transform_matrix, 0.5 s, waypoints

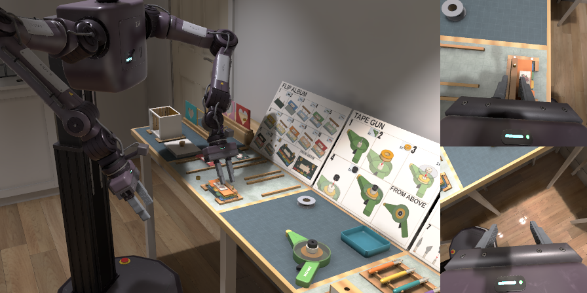R 372 -433 145, 47 17 -87, 35 -94 0, 71. L 463 -13 44, 38 -37 -85, -70 -71 0, 25. Camera 899 -1435 771, -29 88 -38, 95 31 0
right matrix: 0.814 0.347 0.466 0.372 0.301 -0.938 0.173 -0.433 0.497 -0.001 -0.868 0.145; gripper: 0.071
left matrix: 0.601 -0.705 0.378 0.463 -0.599 -0.710 -0.372 -0.013 0.530 -0.003 -0.848 0.044; gripper: 0.025

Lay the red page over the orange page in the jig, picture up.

right matrix: 0.814 0.348 0.466 0.372 0.301 -0.938 0.173 -0.434 0.497 -0.001 -0.868 0.144
left matrix: 0.600 -0.704 0.379 0.448 -0.598 -0.710 -0.373 0.010 0.532 -0.003 -0.847 0.077; gripper: 0.065
